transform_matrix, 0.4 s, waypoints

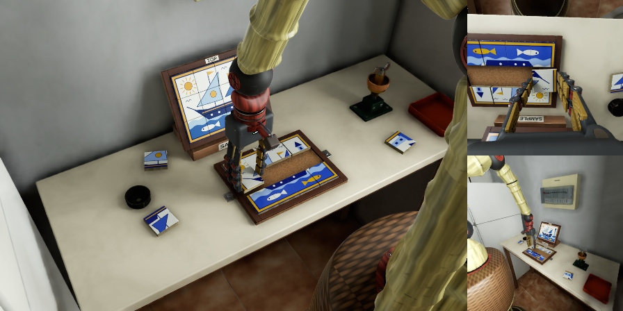R 488 89 875, 0 0 -100, -14 99 0, 56. Camera -139 424 1663, 63 -30 -72, -43 -90 0
matrix: -0.991 -0.135 0.001 0.488 -0.135 0.991 0.005 0.089 -0.002 0.005 -1.000 0.875; gripper: 0.056

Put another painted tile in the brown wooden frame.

matrix: -0.997 -0.071 -0.002 0.489 -0.071 0.997 -0.006 0.081 0.003 -0.006 -1.000 0.871; gripper: 0.050
